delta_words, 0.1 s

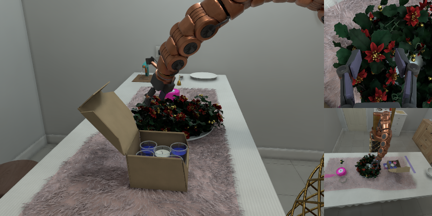R -29 316 936, -29 83 48, 76 -10 64, 60. Camera 451, 0 35 94, 100 0 0

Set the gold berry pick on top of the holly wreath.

R right 6 up 31 near 8 tipaway 0
